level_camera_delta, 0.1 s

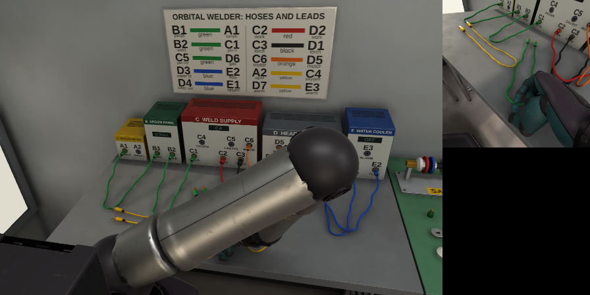R -45 758 680, -41 91 -7, -17 0 98, 0, tips 18 35 106, 19 51 109, 7 45 63, -10 43 56, -22 42 51. Base. Camera 761, -3 53 85, 100 5 0

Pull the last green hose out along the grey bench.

R501504499500500500501t500507497i502493496m500500501r500500500l501500501 B500500500
